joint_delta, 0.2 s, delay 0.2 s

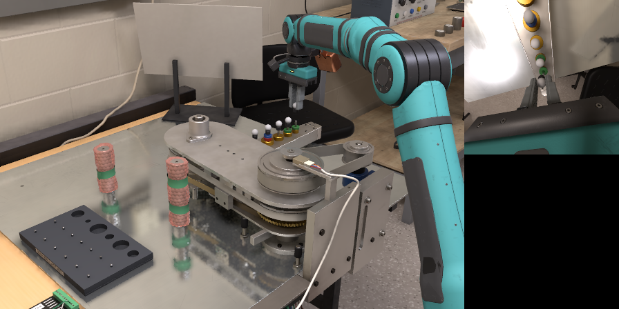R joints 89 29 70 0 81 65, 80 -878 147, 1 1 -100, 44 -90 -1, 17. Base. Camera 638 534 730, -22 -87 -45, -97 25 0

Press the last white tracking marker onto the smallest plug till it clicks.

R503507516499474497483 B500500500
